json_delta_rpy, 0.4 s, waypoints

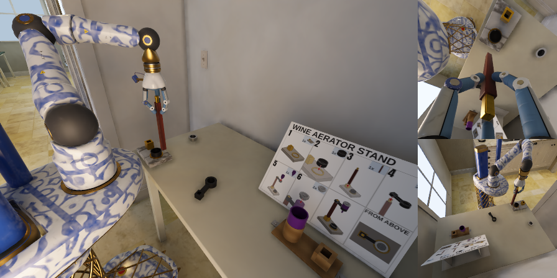R 375 13 288, -1 0 -100, 92 -40 -1, 18, tips 0 -14 147, 15 9 148, -16 9 148. Base. Camera -147 -522 562, 76 43 -50, 50 -87 1

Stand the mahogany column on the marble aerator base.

{"arm": {"position": {"x": 53.1, "y": 152.4, "z": -0.5}, "rotation": {"roll": 0.2, "pitch": -0.2, "yaw": 0.0}, "grip": 0.02, "thumb": {"thumb_x": 0.0, "thumb_y": 2.5, "thumb_z": -1.0}, "index": {"index_x": -11.8, "index_y": -2.3, "index_z": -5.0}, "middle": {"middle_x": 11.7, "middle_y": -2.2, "middle_z": -4.5}}, "base": {"forward": 0.0, "left": -0.1, "turn_left": 0.0}}
